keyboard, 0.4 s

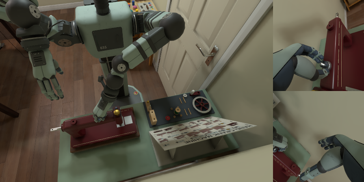R -248 371 261, 0 100 0, 24 0 -97, 81, tips 13 -10 103, 18 89 104, 3 90 105, -11 90 102. L -160 612 252, -5 100 0, 57 3 82, 26, tips 13 -20 104, 20 -58 105, 6 -59 106, -8 -34 55. Base. Camera 849, 0 85 53, 100 0 0

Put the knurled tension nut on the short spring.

L> a1 e2 x1
